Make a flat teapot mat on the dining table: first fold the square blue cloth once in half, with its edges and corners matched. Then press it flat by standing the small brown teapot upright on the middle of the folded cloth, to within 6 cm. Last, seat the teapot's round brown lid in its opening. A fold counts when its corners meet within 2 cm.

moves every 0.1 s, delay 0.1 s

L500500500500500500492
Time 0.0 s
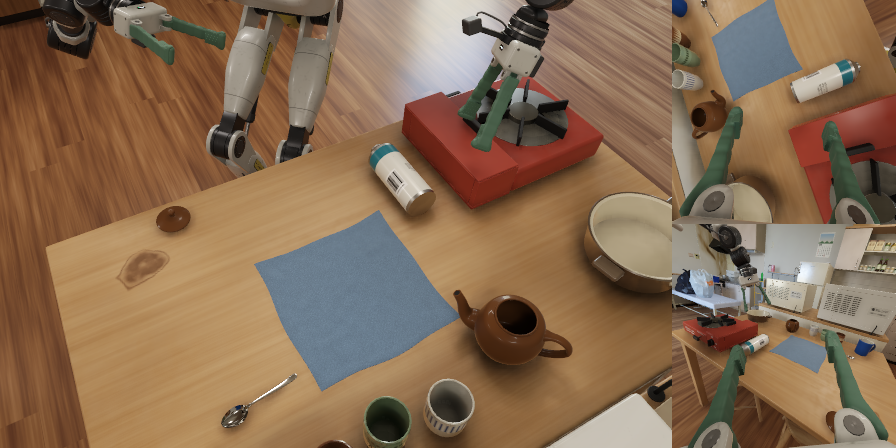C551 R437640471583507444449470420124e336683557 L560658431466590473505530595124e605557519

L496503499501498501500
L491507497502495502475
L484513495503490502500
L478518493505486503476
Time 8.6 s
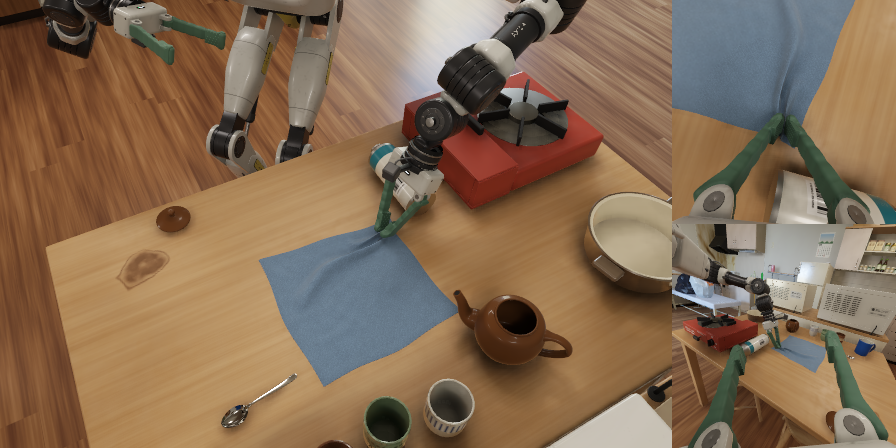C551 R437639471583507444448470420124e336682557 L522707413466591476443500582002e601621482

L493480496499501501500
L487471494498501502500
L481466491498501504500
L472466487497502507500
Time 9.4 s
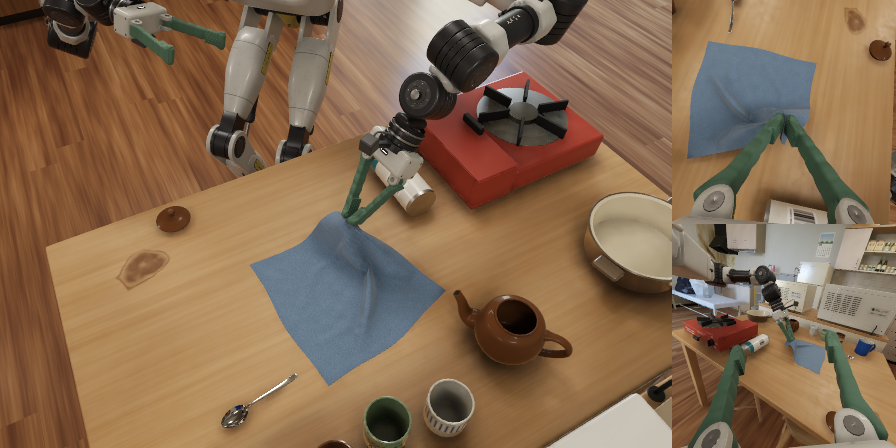C551 R437639471583507444448470420124e336682557 L498685401447578468448499585002e595626475

L459506480493503511500
L464513483494502509500
L469516485495502506500
L473518486496501505500
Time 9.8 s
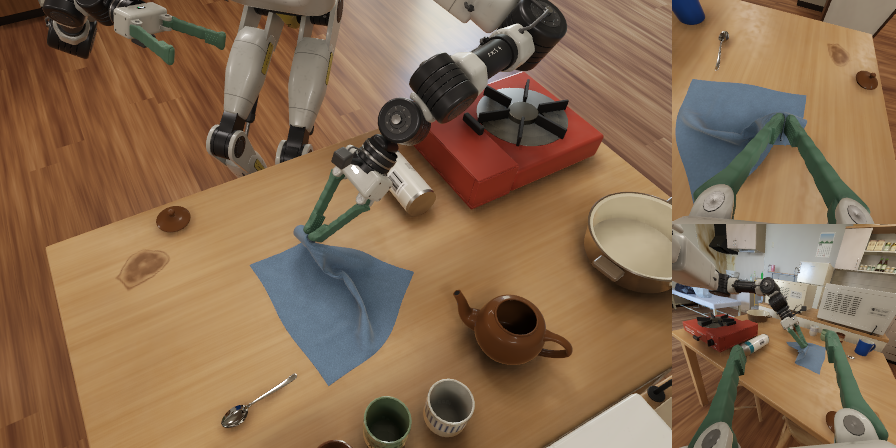C551 R437639471583507444448470420124e336682557 L484690395437570465451500587002e588638473

L474519487497501505500
L477519490498501504500
L482515492498500503500
L490508495498500501500
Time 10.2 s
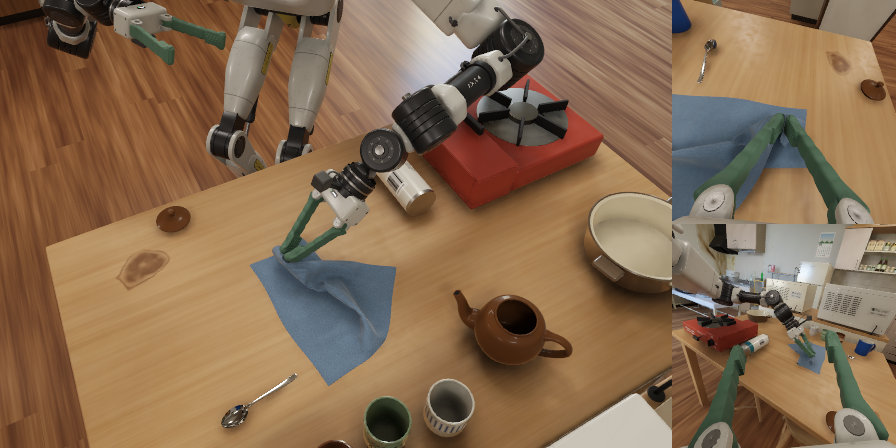C551 R437640471583507444448470420124e336682557 L474698391433564463452499588002e580646471

hold
hold
hold
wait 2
L506494503502499497500
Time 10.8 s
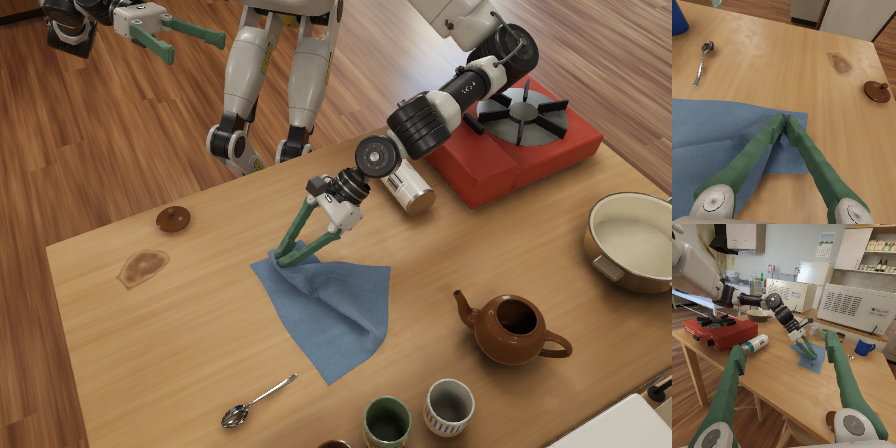C551 R437640471583507444448470420124e336682557 L474698391433565463452500588002e580647471

L513488507504498494500
L518482509505497492500
L520480512506496490500
L520480511507497489500
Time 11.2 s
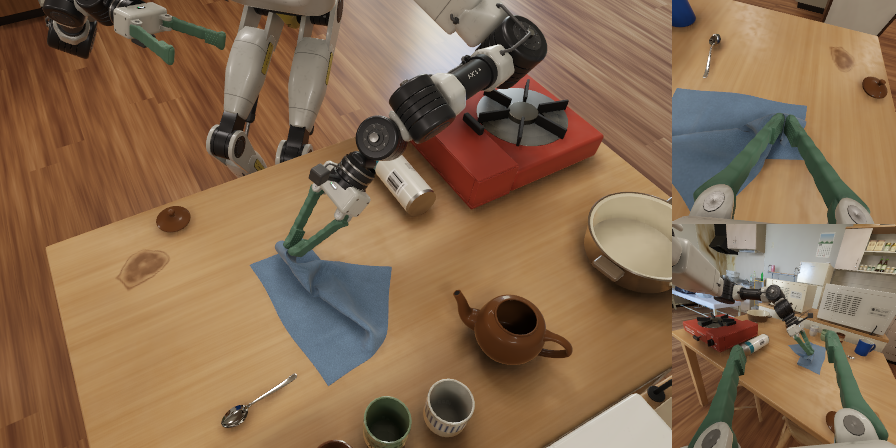C551 R437639471583507444448470420124e336682557 L480691394442573465448500585002e582640468

L519483510507498489500
L517486509507499490500
L516488508507499490500e493479481
L514490507508500490500e492475480
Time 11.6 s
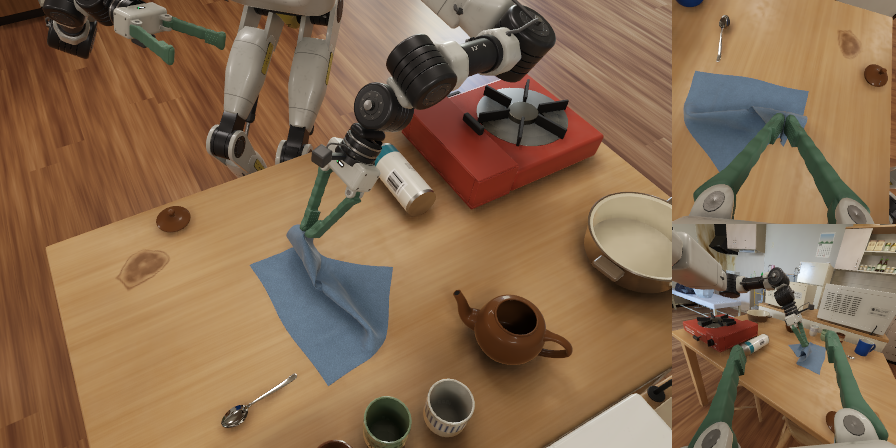C551 R437640471583507444448470420124e336683557 L488685398455584471446500584002e581632461

L514491507507500490500e491475481
L515494508506500490500e494477485
L514498510506500491500e497479489
L509503509505500493500e496484491
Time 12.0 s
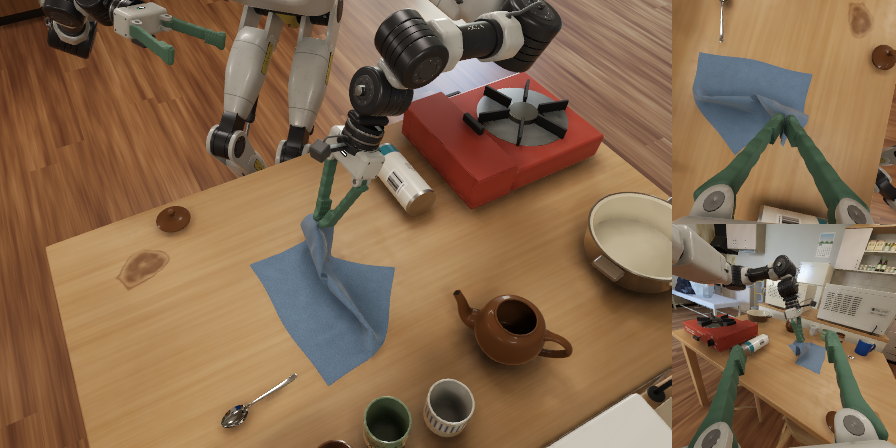C551 R437640471583507444448470420124e336682557 L494682401467592478446501584002e579622456

L501508508504500495500e494491492
L490514503e491494491
L481517497e488494489
L477518494e487494488
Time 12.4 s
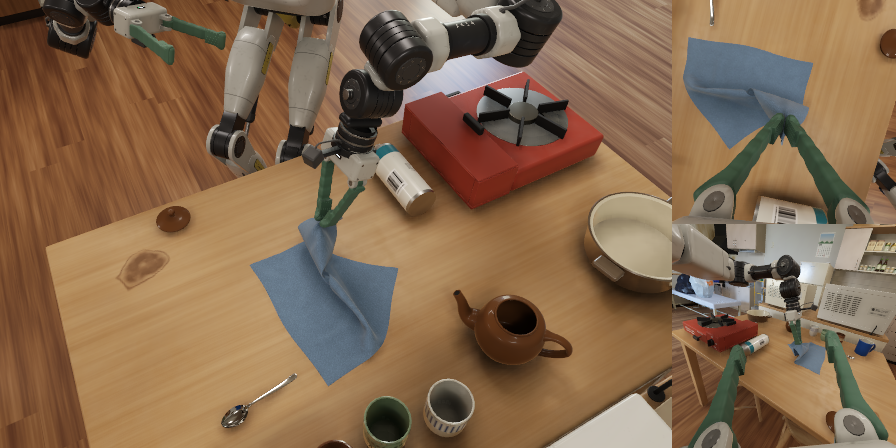C551 R437639471583507444448470420124e336682558 L491687403471594481446500584002e575618452

L477518494e485494487
L478518494e485494488
L479518493e484498489
L482517493
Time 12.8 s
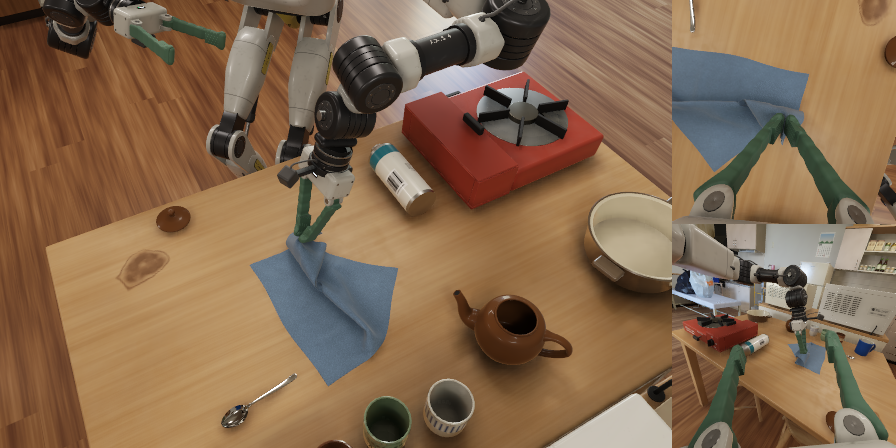C551 R437639471583507444448470420124e336682557 L482695400471594482446500584002e568616446

L485515494
L491509497
hold
hold
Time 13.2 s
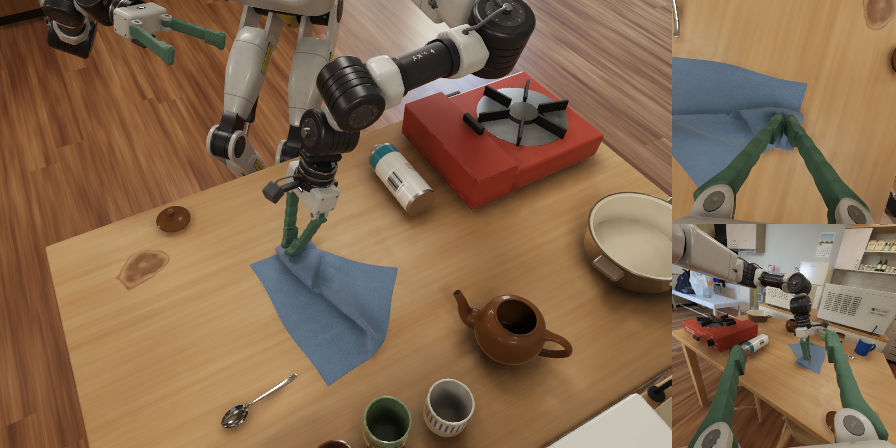C551 R437640471583507444448470420124e336682557 L477699398471594482446500584002e564619445

hold
hold
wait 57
L507494503
L516488507
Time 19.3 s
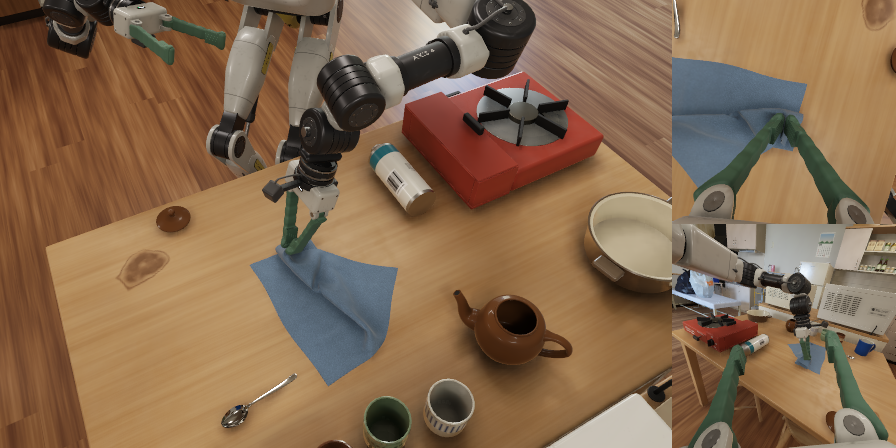C551 R437640471583507444448470420124e336682557 L478699399471594481446500584002e565618445

L525482511
L530480515
L533481517
L535485518
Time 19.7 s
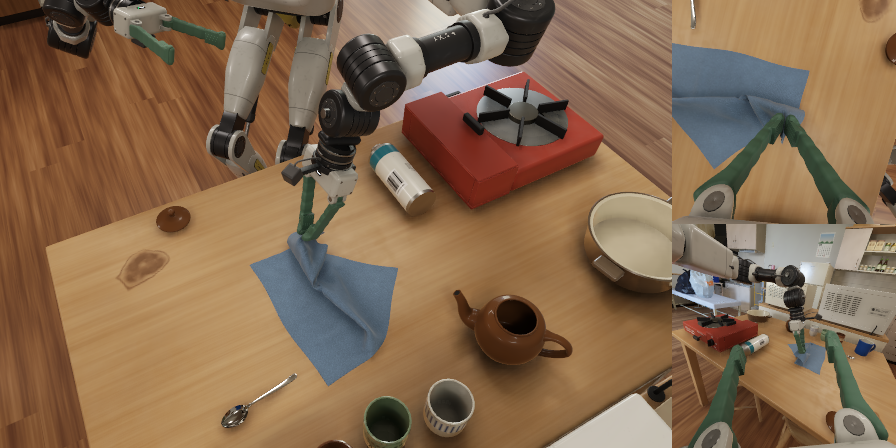C551 R437639471583507444449470420124e336682558 L488691404471594481446500584002e577613452

L536490519
L534492518
L529494515
L520496510
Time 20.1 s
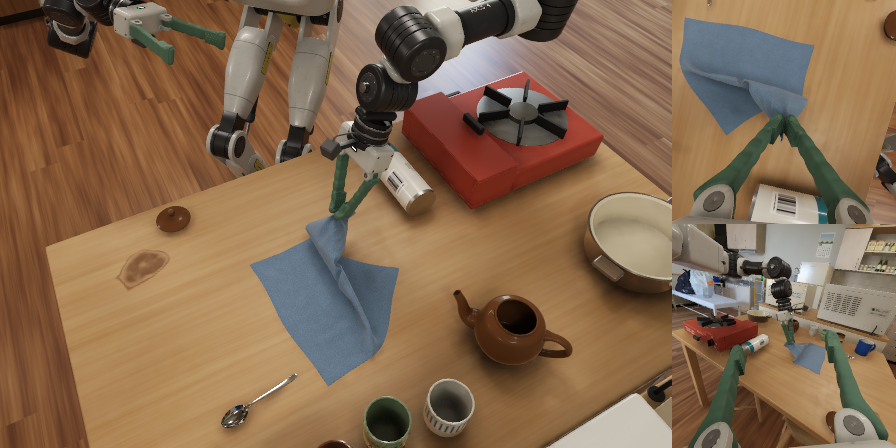C551 R437639471583507444449470420124e336682558 L503687411471594481446501584002e589609462

L503500500
L486503490
L474505483
L470506480e473507474
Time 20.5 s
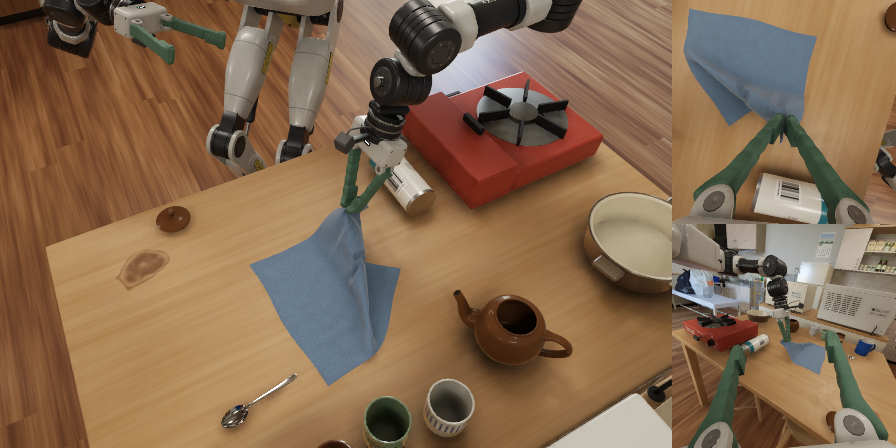C551 R437640471583507444449470420124e336682557 L501687409471594482446500584002e586611459

L471509481e473506476
L474513483e475508480
L477517485e478510484
L481519487
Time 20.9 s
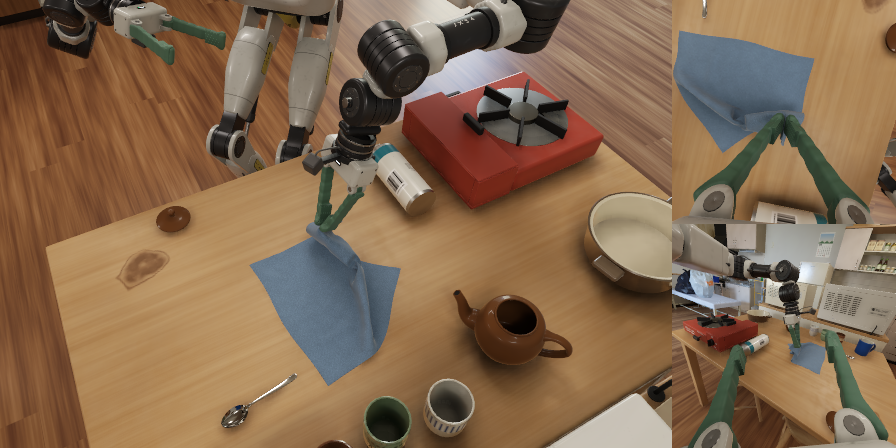C551 R437639471583507444448470420124e336682557 L491692402471594482446500584002e575614450

L484518489
L487515491
L492509495
hold
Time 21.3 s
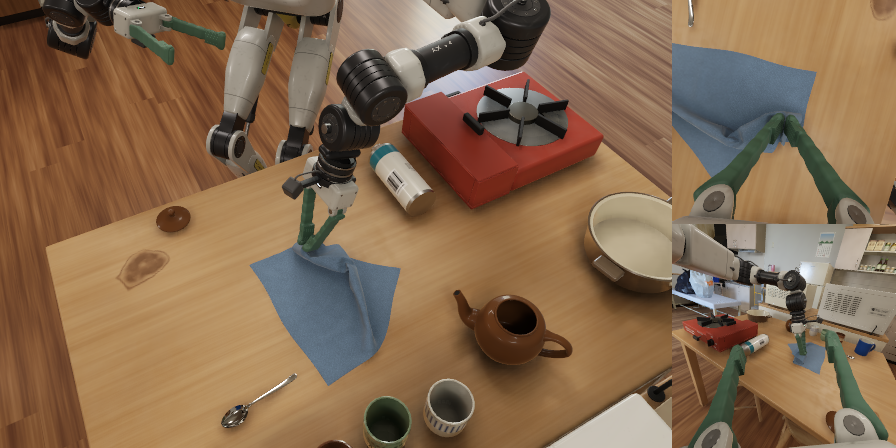C551 R437640471583507444448470420124e336683557 L484699398471594482446500584002e569618447

hold
hold
L500500500
hold
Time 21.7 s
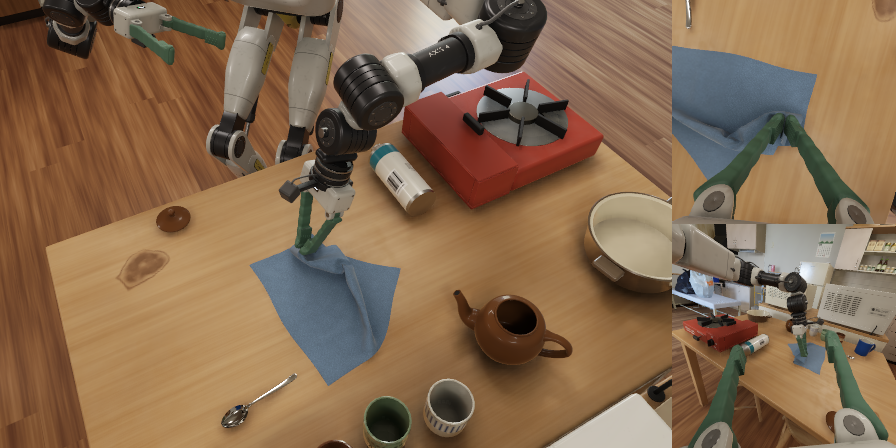C551 R437639471583507444448470420124e336683557 L484699398471594481446500584002e569618447

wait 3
L497500501
L493501503
L491501503
L492500503
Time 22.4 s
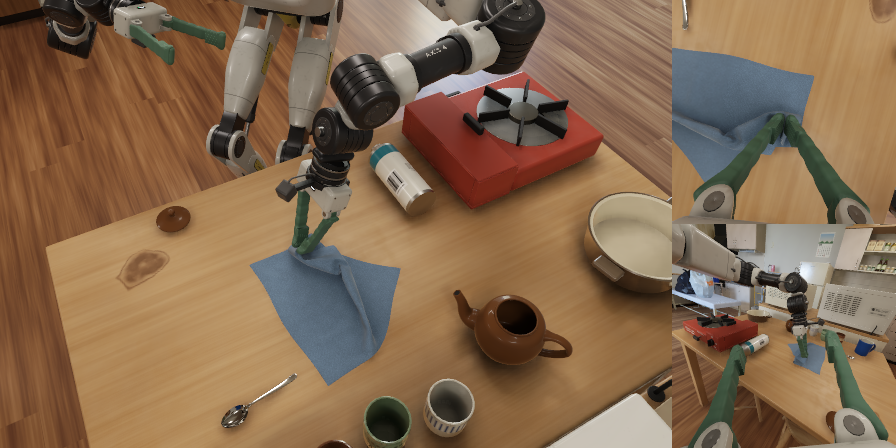C551 R437639471583507444448470420124e336683557 L482699399471594481446500584002e568618446

hold
hold
hold
hold
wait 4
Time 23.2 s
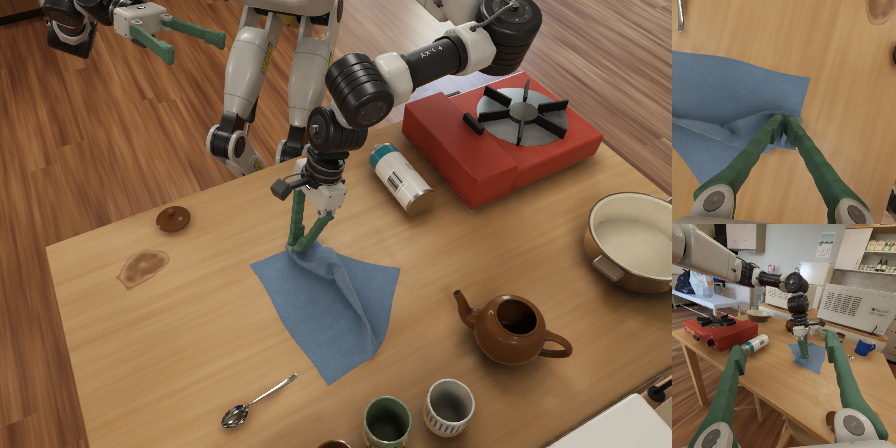C551 R437639471583507444448470420124e336683557 L480699399471594481446500584002e567618446

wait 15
L498500500500500500508
L496499499500500500522
L496498499
L498497499500500500521
L500494500
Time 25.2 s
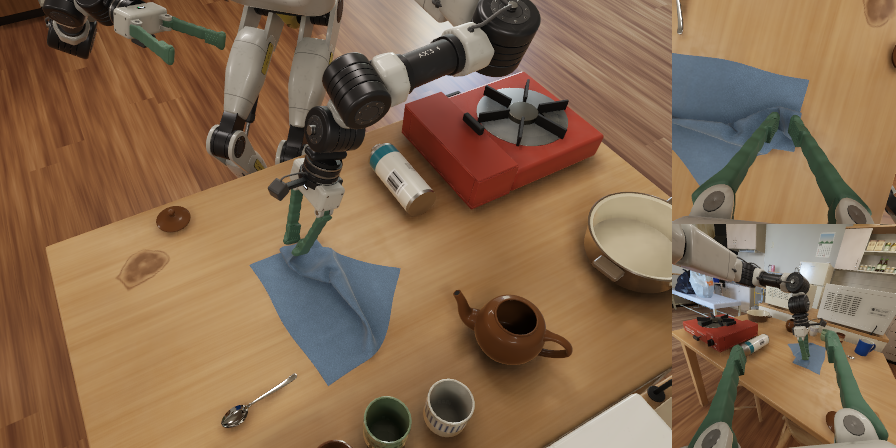C551 R437640471583507444448470420124e336683557 L479699399471594481446500584029e566618445

L501491500
L502483499499498501500
L506478498498495502500
L514484498495491503500
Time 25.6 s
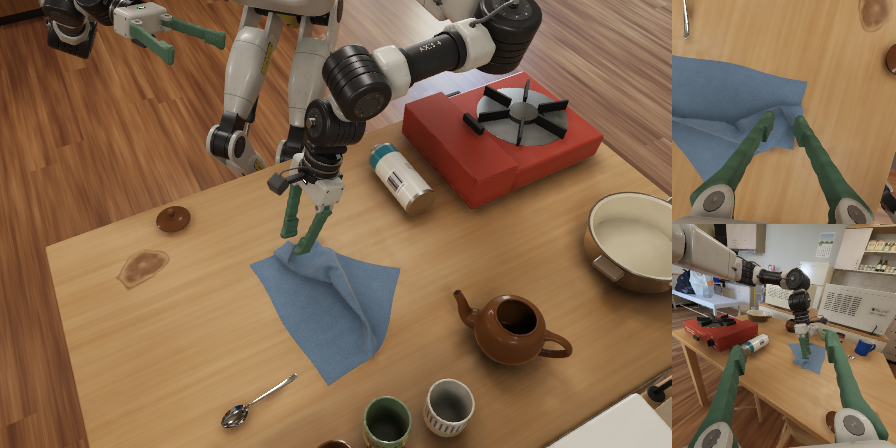C551 R437640471583507444448470420124e336683557 L480693399470593480444500583031e568616446

L522494499493488504500
L527501499492486505500
L528502499492485506500
L528503499492485506500
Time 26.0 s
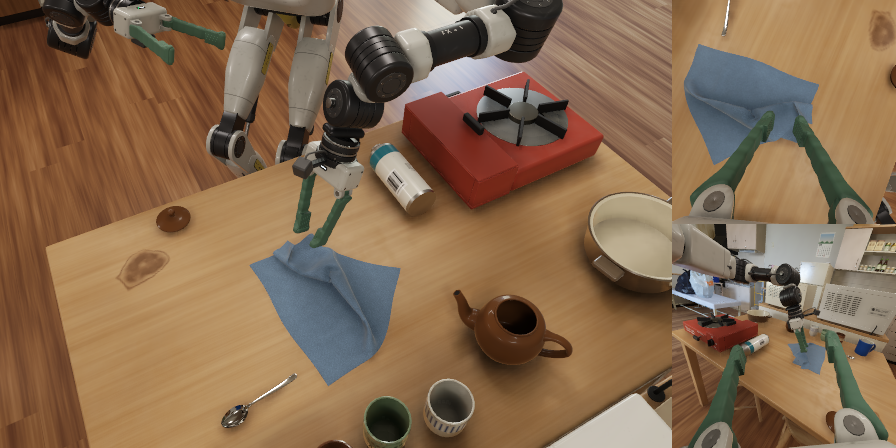C551 R437640471583507444449470420124e336683557 L489691398470589465430504571031e581616456

L528503499491485506500
L528503500491485506500
L529503500492485506500
L529503499492485506500
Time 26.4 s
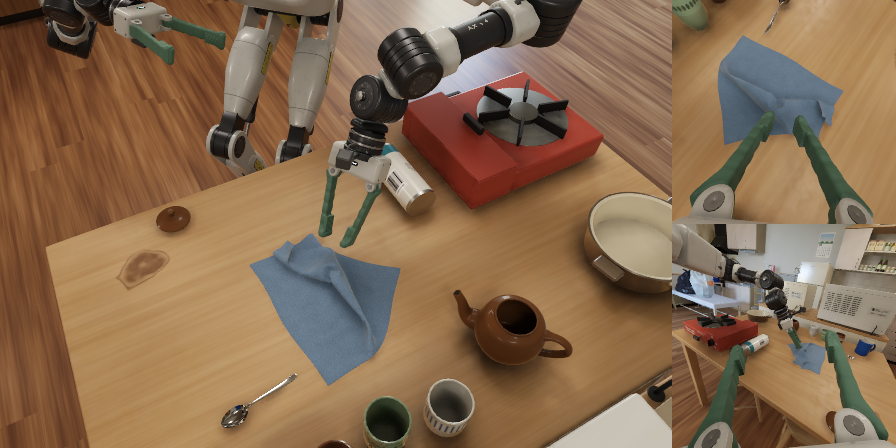C551 R437639471583507444449470420124e336683557 L501692397472581448415505553031e592616468

L528503499491485506500
L527503500491486506500
L526503500492487505500
L521502499494489504500
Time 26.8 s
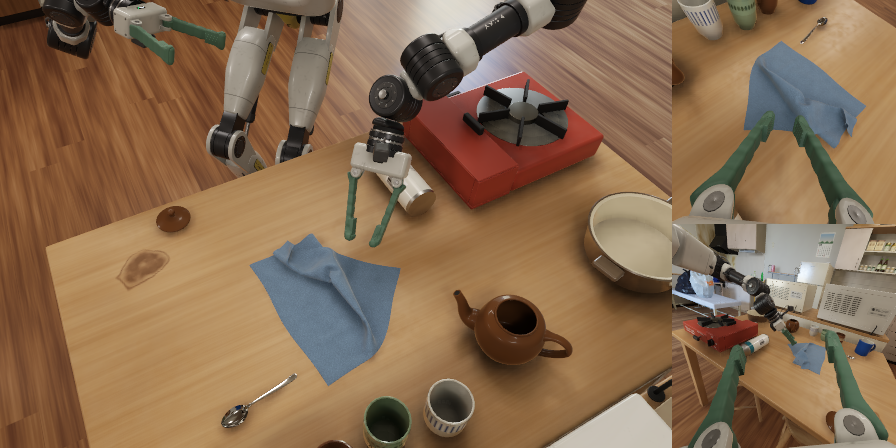C551 R437639471583507444449470420124e336683557 L513693397478572434406502533031e600614478

L515501500495492503500
L508501500497496502500
hold
hold
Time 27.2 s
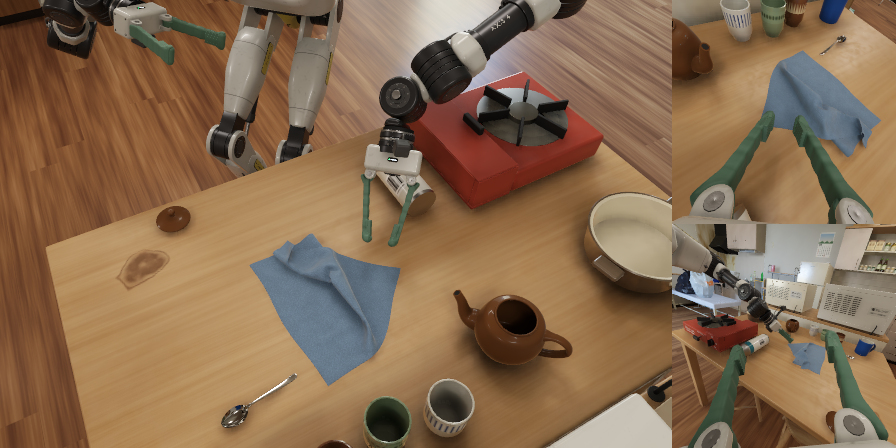C551 R437639471583507444449470420124e336683557 L519693397482567428403500524031e602613481

hold
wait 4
L498509495
L497518490
L497523488e492511490
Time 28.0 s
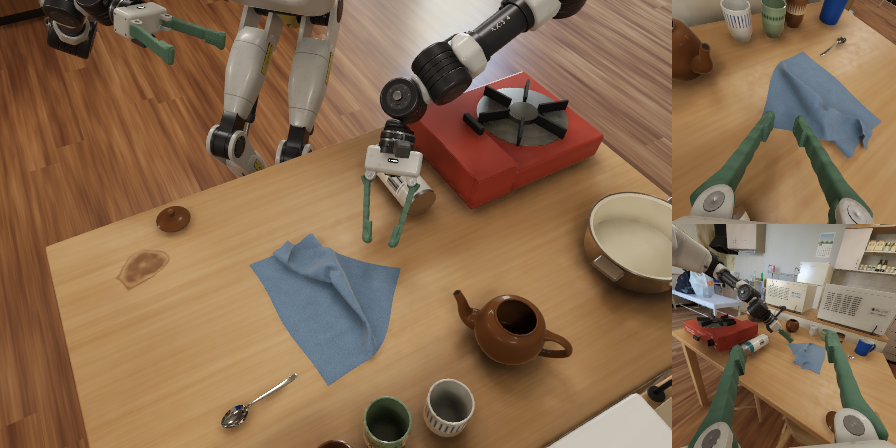C551 R437639471583507444448470420124e336683557 L518696395482567428403500524031e600615479

L498522490
L499518492
L499516497500500500495
L498508498
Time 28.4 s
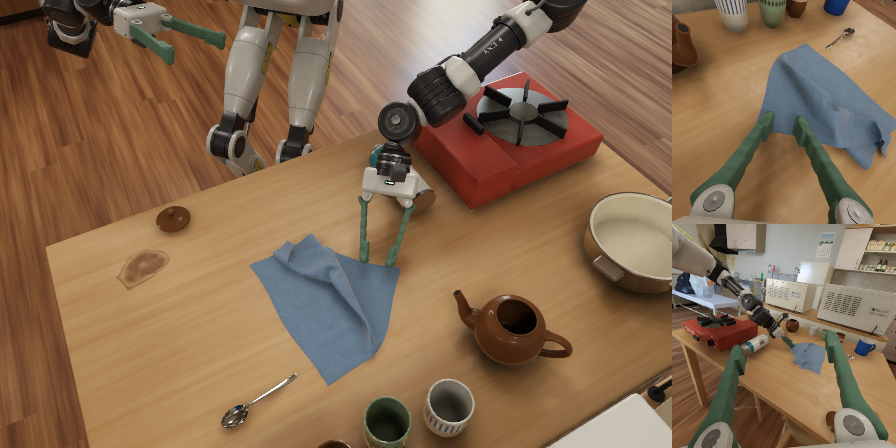C551 R437639471583507444448470420124e336682558 L517705391482567428403500524030e598620476

L497503500500500500490
L497503501
L497503501501500500492
L497503502
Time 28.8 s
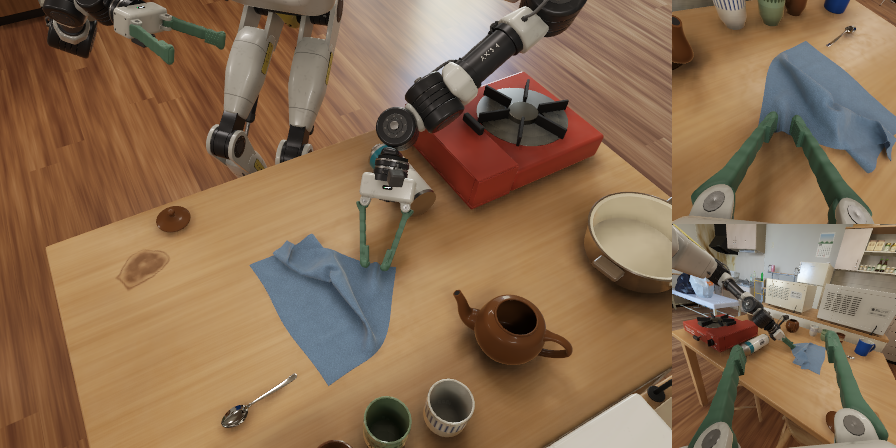C551 R437639471583507444448470420124e336682558 L516705391482567427403500524018e597620476

L497502502500500500495
L497502502
L497502501500500500495
L497502501
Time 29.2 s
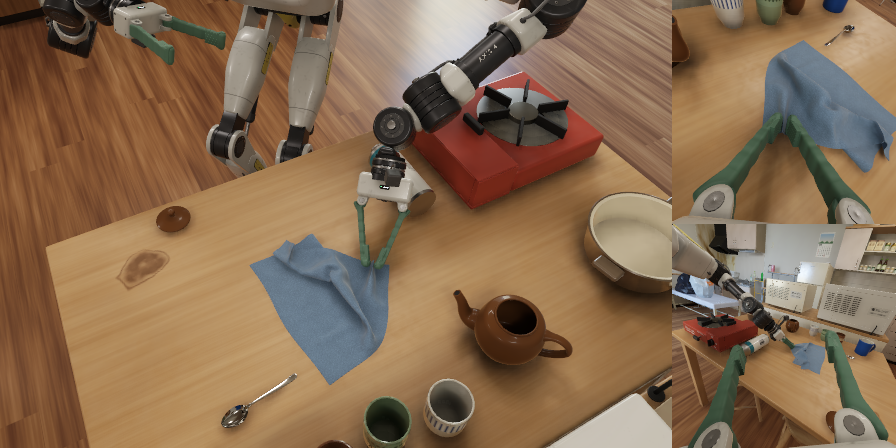C551 R437639471583507444448470420124e336682558 L515706392482566427403500524005e596621475

L497501501
L497501501
L497500501
L497491499501501500500
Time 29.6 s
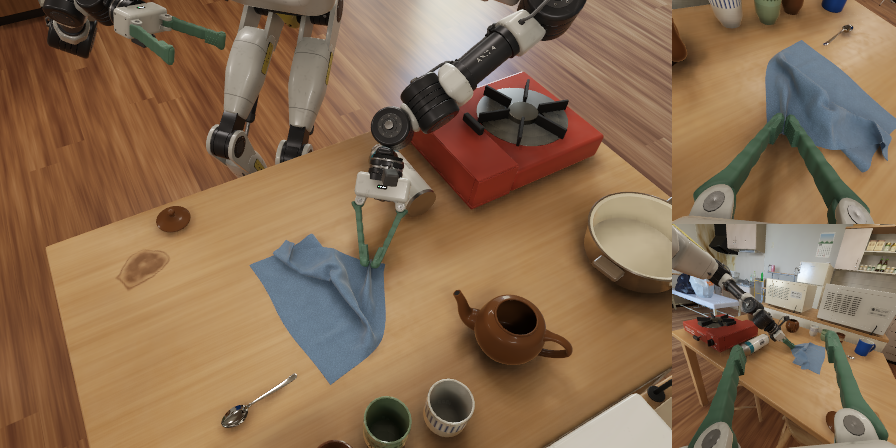C551 R437639471583507444448470420124e336682558 L514706392482567427403500524002e596621475

L497480495502503500500
L499471489503506499500
L501467483504510498500
L504471477505513498500
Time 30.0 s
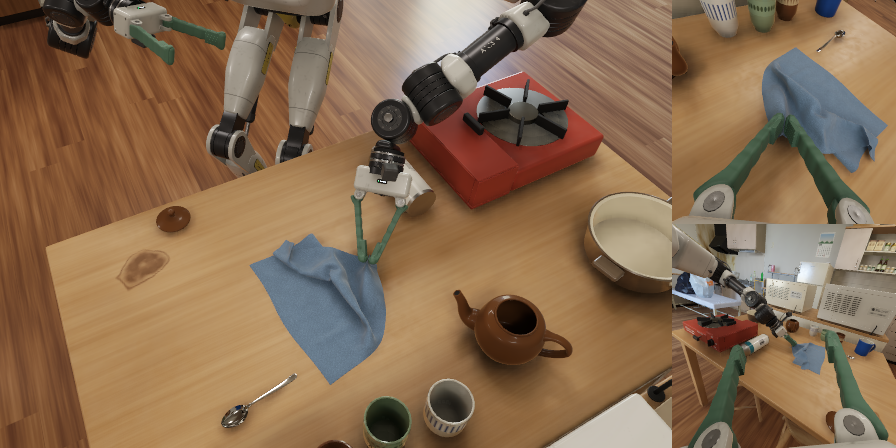C551 R437639471583507444448470420124e336682558 L513695388477569431405500532002e597616474

L505477474506515498500
L505483475505515498500
L503487477505514497500
L501492480505514497500
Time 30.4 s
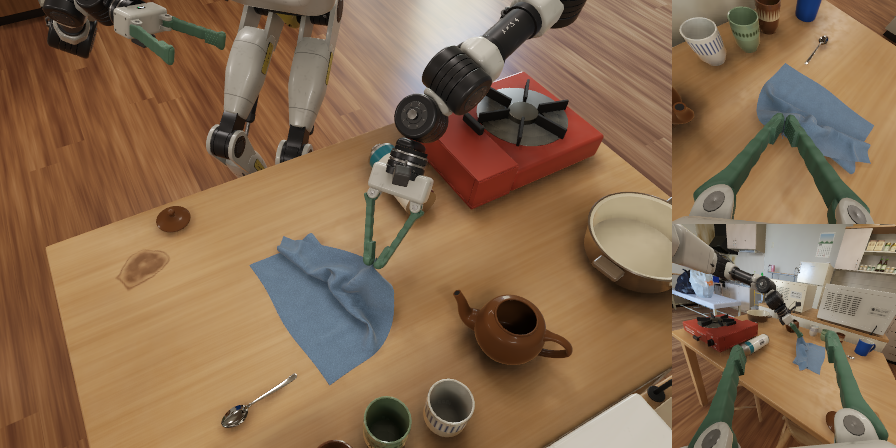C551 R437640471583507444448470420124e336682558 L515687378467574442413500549002e596612471

L500497483505513497500
L499500486504510497500
L499500489503508498500
L499500494
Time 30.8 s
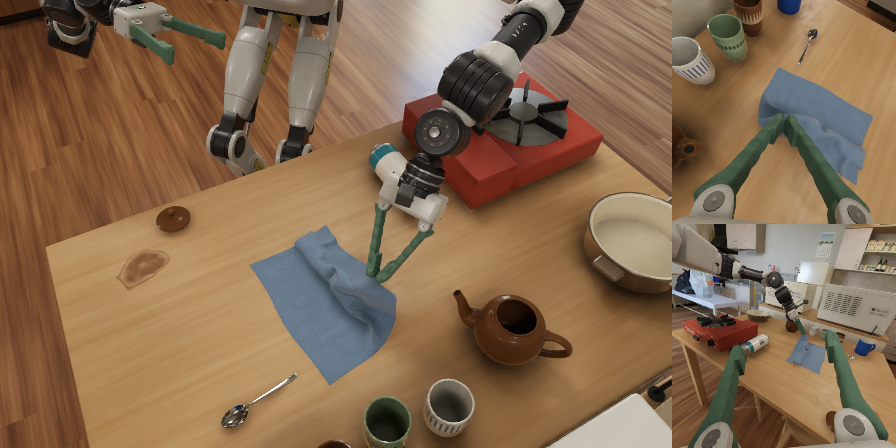C551 R437640471583507444448470420124e336682558 L514686371461579453423500564002e590613465

hold
hold
hold
hold
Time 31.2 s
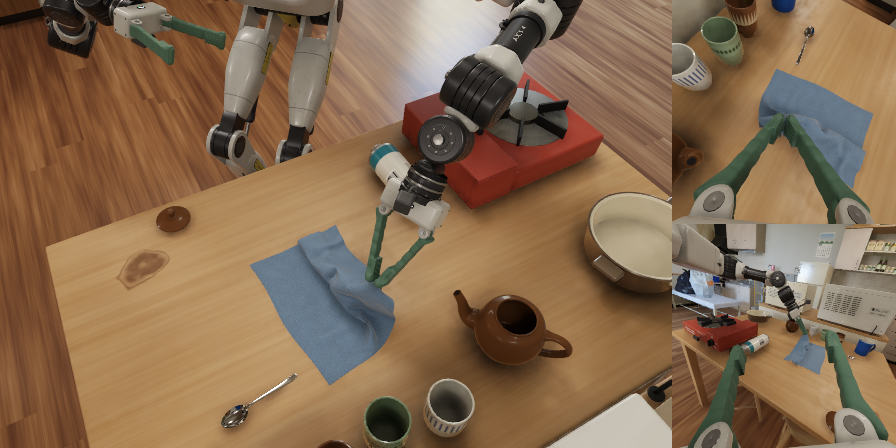C551 R437639471583507444448470420124e336682558 L514686370460580455424500566002e590613464

hold
hold
L501500500
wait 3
R506506495502501501495 L501500500500502499500
